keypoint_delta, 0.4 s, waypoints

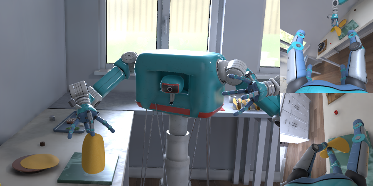R -170 402 1141, 35 63 -70, -28 78 56, 0, tips 0 -5 124, 83 0 118, 0 7 127, -83 0 118. L 361 253 1190, -96 15 -23, -22 11 97, 126, tips 0 73 123, 73 0 123, 0 -73 123, -73 0 123. Base. Camera 569, 0 21 98, 100 -2 0

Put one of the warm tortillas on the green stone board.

R501548528509498505508498504t500507496i500500500m500487493r499500500 L500500500 B500500500
